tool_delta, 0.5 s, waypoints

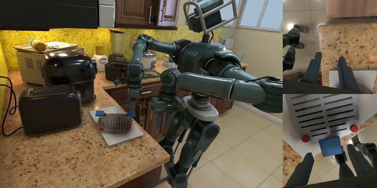R -14 439 768, 0 100 0, -11 0 99, 64. L 119 402 579, -1 100 -1, -95 -1 -30, 31. Base. Camera 549, 3 42 91, 100 -8 0

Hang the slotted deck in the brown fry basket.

R506503540499500502500 L503498499501500500500 B500500500
